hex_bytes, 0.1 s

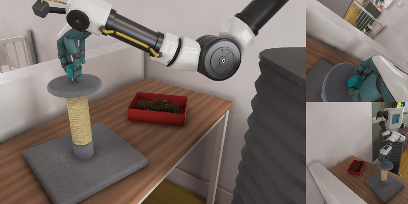R -214 225 654, 0 100 1, -67 -1 74, 30, tips 15 25 124, 21 69 125, 4 70 125, -12 65 122, -28 66 109. Base. Camera 536, 1 44 90, 100 -1 0

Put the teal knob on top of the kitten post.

801803818800800800D9D800800800800800800800800800800800800800800800800800800
